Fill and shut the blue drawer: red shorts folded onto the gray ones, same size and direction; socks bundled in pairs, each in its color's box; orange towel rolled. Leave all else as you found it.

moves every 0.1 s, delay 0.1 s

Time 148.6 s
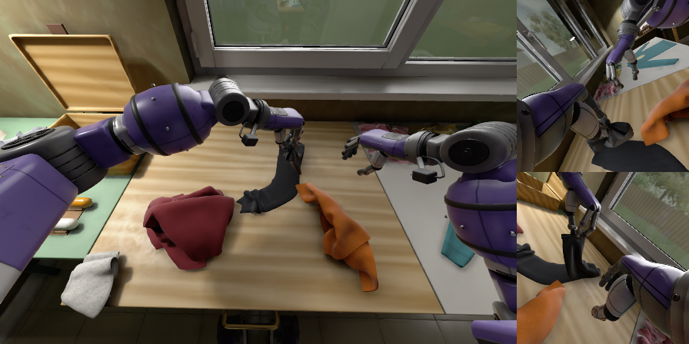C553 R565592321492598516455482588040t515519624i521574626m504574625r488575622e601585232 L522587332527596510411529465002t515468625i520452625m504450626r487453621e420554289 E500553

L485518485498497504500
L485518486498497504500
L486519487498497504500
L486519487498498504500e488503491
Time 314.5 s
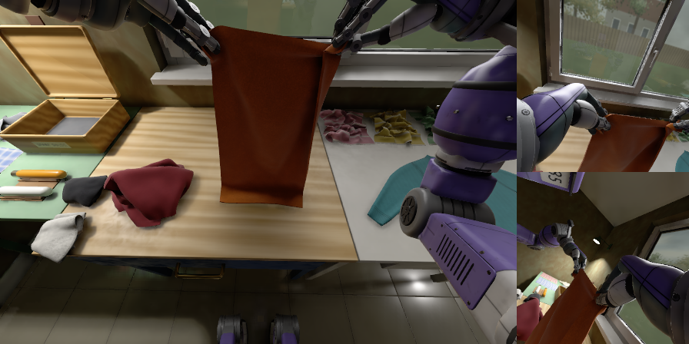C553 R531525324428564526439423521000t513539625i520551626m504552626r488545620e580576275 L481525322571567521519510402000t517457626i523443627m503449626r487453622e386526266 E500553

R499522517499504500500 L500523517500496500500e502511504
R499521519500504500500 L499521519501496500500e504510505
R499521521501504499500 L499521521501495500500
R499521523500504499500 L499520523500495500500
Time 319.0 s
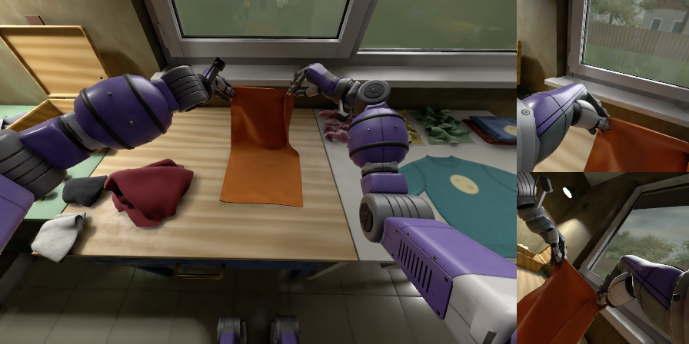C553 R527573381444564552453424544000t513539625i520550626m504553627r488545620e563581277 L478572379555567550552519417000t517457626i523443627m503449626r487453622e409551284 E500553

R499516517500506500500e500496504 L498515517505500507500
R499515517501506500500e496496504 L498514517506502508500
R498515516501506500500 L498515516506503509500
R498514516500506500500 L498514516506503510500
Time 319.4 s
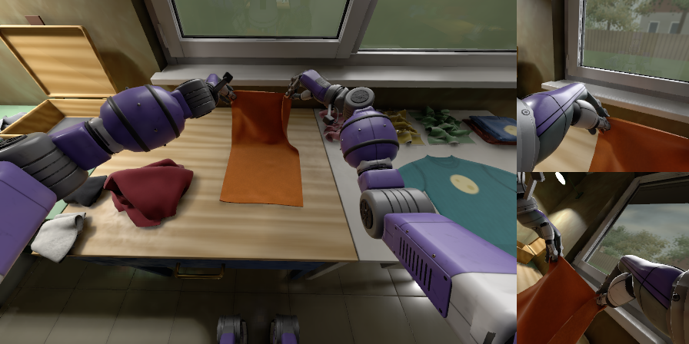C553 R527580389449565557457424548000t513539625i520550625m504553627r488545620e562579279 L477579387549569554550528418000t517457626i523443627m503449626r487453622e414554286 E500553

R498514516500507500500 L499514515506503510500e511502505
R499514515500507500500 L499514515506503510500
R499513515500506500500 L499512515506503510500
R499513515500506499500 L498512514506503509500
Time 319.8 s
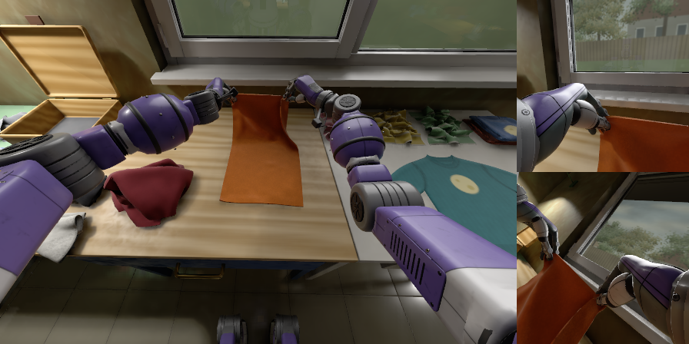C553 R526586396454564562462423552000t513539625i520550625m504553627r488545620e557577282 L477586394541571558541542419000t517457626i523443627m503449626r487453622e419556288 E500553

R498512514500506499500 L498512513506503509500
R498512513500506500500 L498512513506503509500
R498511512500506500500 L498511513506503510500
R499510511500506500500 L498509511506503509500
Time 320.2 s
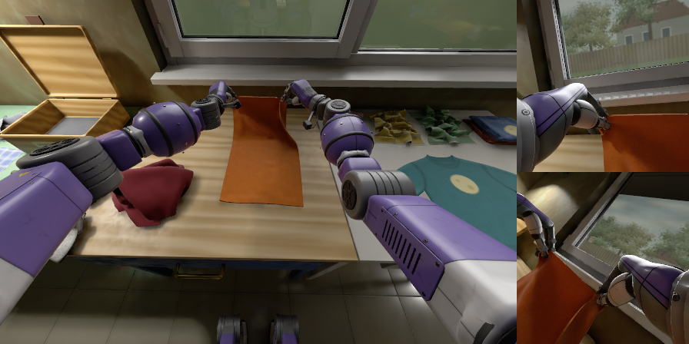C553 R525591402460564565466423555000t513539625i520550625m504553627r488545620e553572286 L476591400534571562530554421000t517457626i523443627m503449626r487453622e425559290 E500553

R499508509500505500500 L499507508505503507500
R499505507500503499500 L499505506503502505500
R499503504500502499500 L499502503502501503500
R500501501 L499500501
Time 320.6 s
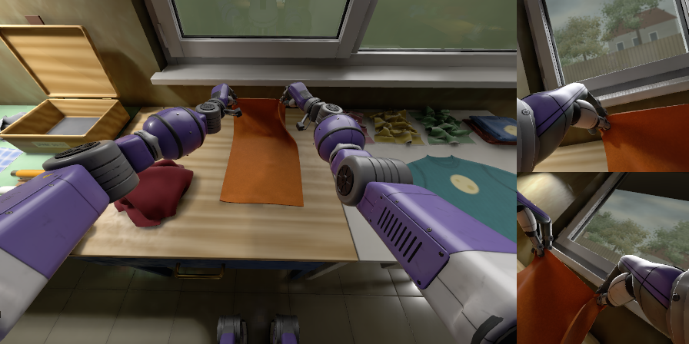C553 R525595406464564568470423557000t513539625i520550625m504553627r488545620e550567290 L476595404529570565520562424000t517456626i523443627m503449626r487453622e431561290 E500553

L499500500
hold
hold
Rt504521492i500490496m500492496r500501501 Lt500475490i497517493m501507496r500499500
Rt503509496i501500499m500501497r499509502 Lt499490495i498507496m501498498r500493500
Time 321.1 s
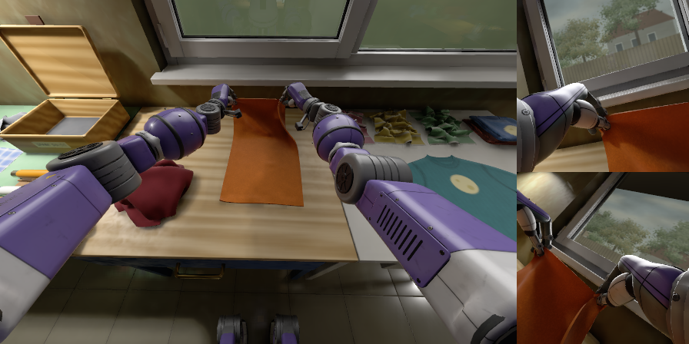C553 R525595406465564568470423557000t513539625i520550625m504553627r488545620e549567290 L476595404529570566519563425000t517456626i523443627m503449626r487453622e431561290 E500553

Rt502491499i501515501m500509498r499523503 Lt498512500i498492499m501486500r499482502
Rt502481499i500522501m501523501r498527501 Lt499520500i499484500m501482500r499476501
Rt502479499i499523498m501519500r500519500 Lt499525499i499483499m501485499r501484500
Rt500487500i500513499r501508499 Lt499516499i500490499m500489499r502493498
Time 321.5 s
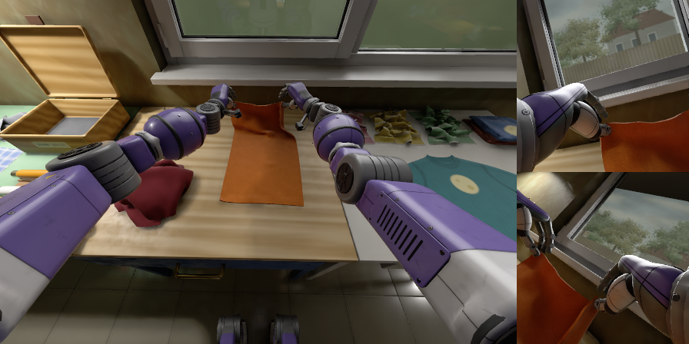C553 R525595406465564568470423557026t515527625i521566626m504569627r486570623e549567290 L475595404529570566519563425023t516470625i521431627m504433626r486433623e431561290 E500553

Rt500496500m500502499r502503499 Li500497499m500494500r501495499
Lt500502500
Ri500499500 Li500501500
Ri500499500
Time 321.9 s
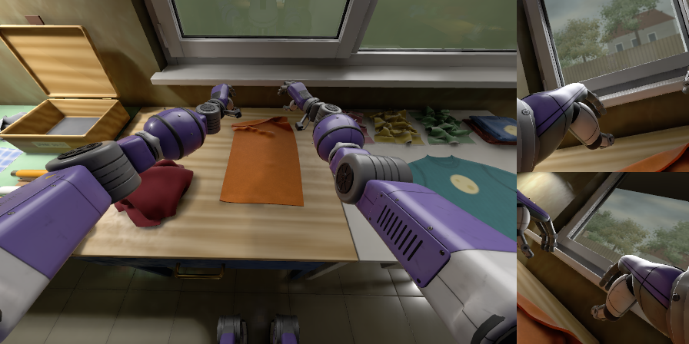C553 R525595406465564568470424557041t515519624i521575626m504574625r488575622e549567290 L476595404529570566519563425041t515481624i521425625m504426625r488426622e431561290 E500553

hold
hold
R507493496498501500500 L496492495499501502500
R513485490496501499500 L493485489498502504500
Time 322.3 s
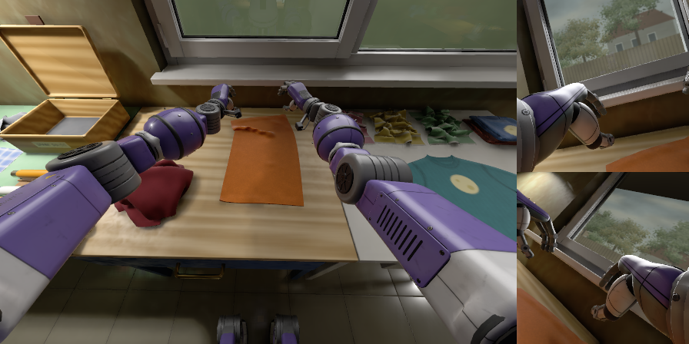C553 R525595406465565568470424558040t515519624i521574626m504574625r488575622e549567290 L476595404529570565519563425040t515481624i521426625m504426625r488426622e431561290 E500553

R513480484495501498500 L489480484498502506500
R514478479494502497500 L488478478497503507500e465474494
R515478474493503497500 L487478474496504508500e463469492
R510485469491504497500 L488486469494504508500
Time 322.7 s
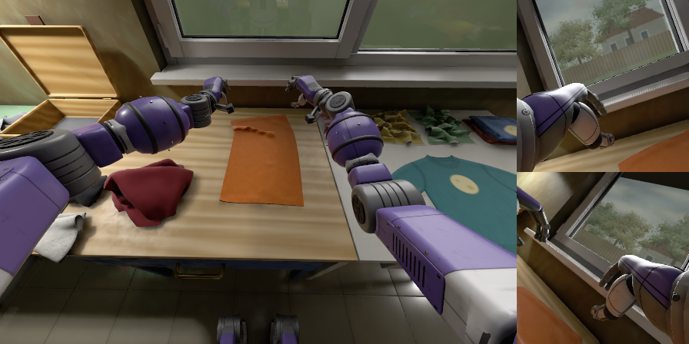C553 R532586398470572563469430564040t515519624i521574626m504574625r488575621e559577282 L471586396524574562510562422040t515481624i521426625m504426625r488426622e418554289 E500553

R504494466490504497500 L490496465492504507500
R502497465490504497500 L491499463491503505500
R502499464490504497500 L493500463490503505500e477480487
R502500462489505498500 L494500461490503505500e479479487
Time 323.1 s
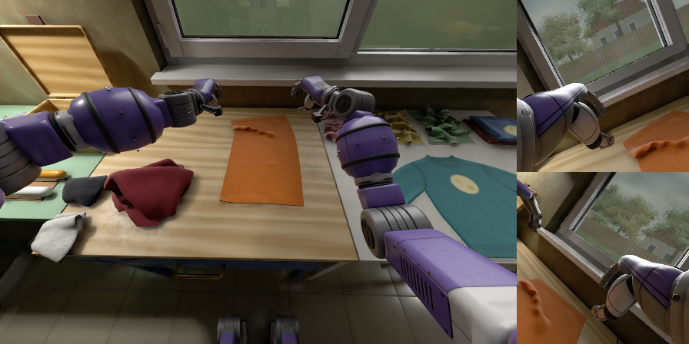C553 R534584383478581554470442575040t515519624i521574626m504574625r488575621e564586273 L466584380520583552501553415040t515481624i521426625m504426625r488426622e405544283 E500553

R502501461489505498500 L494501460491503505500e480483485
R501503459489504497500 L494503458490502505500e482487485
R501504458489503497500 L495503458490502505500e483487485
R501506456488504497500 L496505456490503505500e485491485
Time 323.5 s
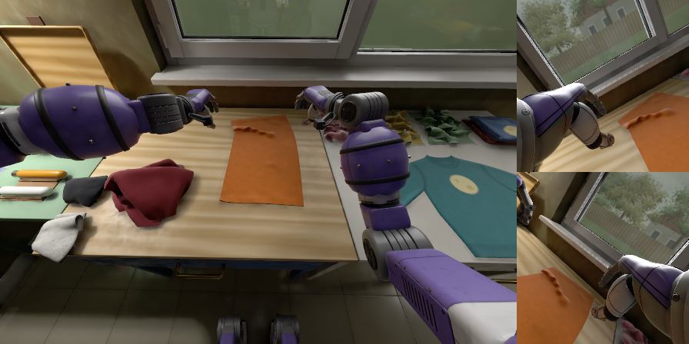C553 R535585365485589542473455585040t515519624i521574626m504574625r488575621e565592265 L463585362515591540494541409040t515481624i521426625m504426625r488426622e396538277 E500553

R502506454488504497500 L497506454491503505500e485492484
R502509452489504496500 L498509452490502505500e488493486
R502511452489504496500 L499511451490502505500e490496487
R501514449488504497500 L501513449490502505500e492498489
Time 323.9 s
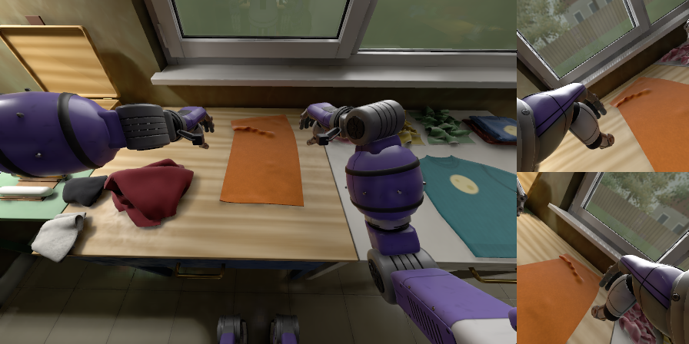C553 R536588344492595529478470593040t515519624i521574626m504574625r488575621e567597256 L462588341509596527488528405040t515481624i521426625m504426625r488426622e389534270 E500553

R501515451488503497500 L501514451491502505500e493502490
R501513460491502497500 L501513460493502504500e495502493
R501510471493502498500 L501511471494502502500
R501506486 L501505486497501501500
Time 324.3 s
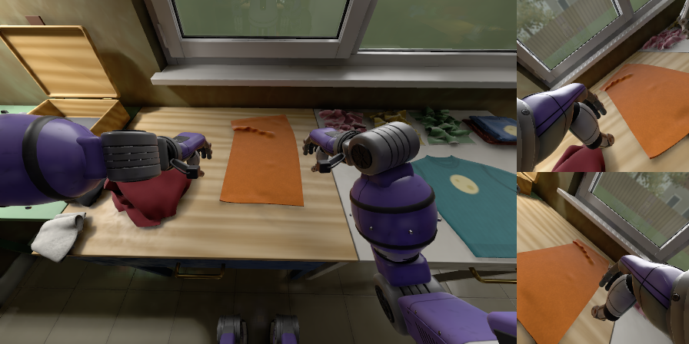C553 R537594324497599516482483597040t515519624i521574626m504574625r488575621e569600246 L462594321503599516484516403040t515481624i521426625m504426625r488426622e386534266 E500553

R500502496
R500501500
hold
R498501499t500503500i500496500m500496500r500497500 L503501500t500496500i500503500m500504500r500504500
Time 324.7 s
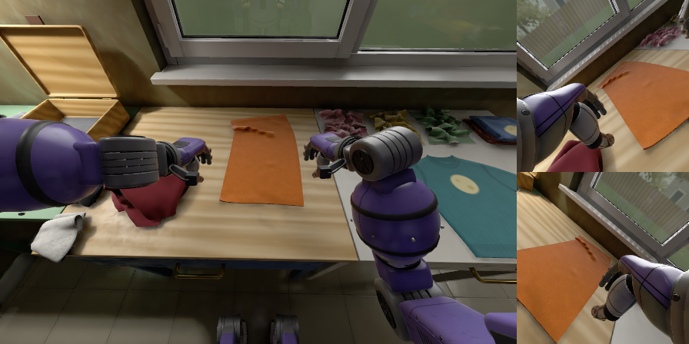C553 R537595322498599514482486597040t515519624i521574626m504574625r488575621e569601244 L462594319503599514483514402040t515481624i521426625m504426625r488426622e385534265 E500553

R492505496499501501500t500509500i500494500m500495500r500491500 L511505499499500499500t500494500i500505500m500505500r500506500
R486511492499503502500t500505500i500494500m500495500r500495500 L520511498499500498500i500505500m500505500r500506500
R481516489499504503500t500504500i500494500m500495500r500495500 L527516497499500498500t500495500i500505500m500505500r500506500
R479520488499504503500t500504500m500495500r500496500 L529520496498500497500t500496500i500505500m500505500
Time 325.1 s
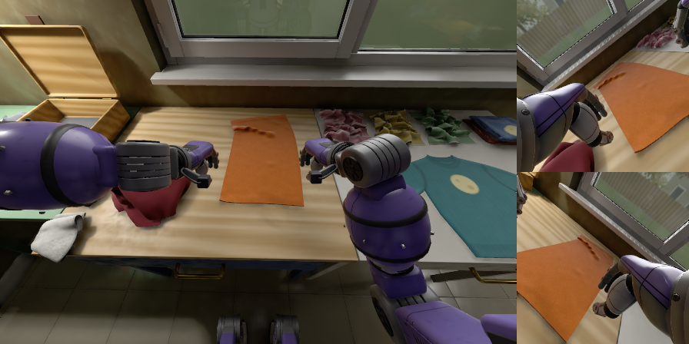C553 R533598320496599513485487598028t515525624i521568626m504569625r488569622e566602242 L468598318504599513483514402030t515476624i521431625m504431625r488432622e388536269 E500553

R480523488498504503500t500505499i500497499m500499499 L527523496498500496500t500496500e521515519
R484525489498505504500t500501500i500499500m500498500e495504478 L522525496498500497500t500494499i500503499m500502499
R488526490498505504500t500503500i500498500e504502479 L516526495498500497500t500498500i500501500m500501500
R492528491499504503500t500507498i500495499m500497499e504502479 L511528495499500497500t500496499i500503500m500502500
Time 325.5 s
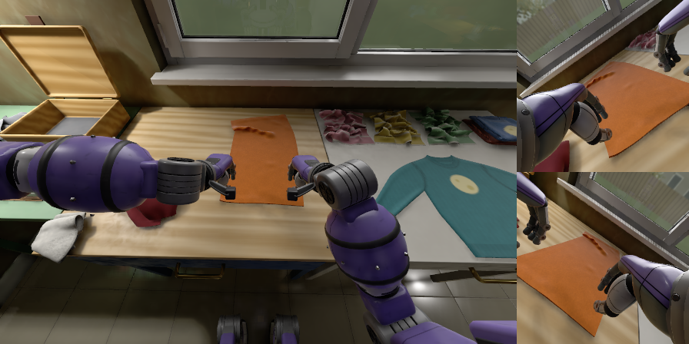C553 R525608315492599511493489599021t515529624i521564625m504565625r488565622e562606233 L479608316509599510484511402019t515470624i521436625m504436625r488435622e397543277 E500553

R496529492499503502500t500502500i500499500m500499500 L505529495499500497500t501492498i500505499m500503499
R498529494498502501500t499497500i500502500 L502528495498500498500t500501500i500499500m500499500
R500524496t499496501 L500524496m500498500
R500518497 L500518498
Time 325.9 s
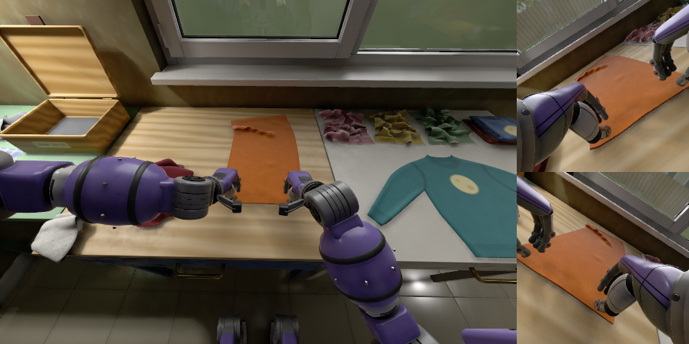C553 R523621311490599508497491600018t515531624i521563625m504564625r488565622e563606224 L481620314512599507484509402015t516467623i521438625m504436625r488435622e399551277 E500553

R500510498 L499510499
hold
hold
hold
R501502501 L500502499
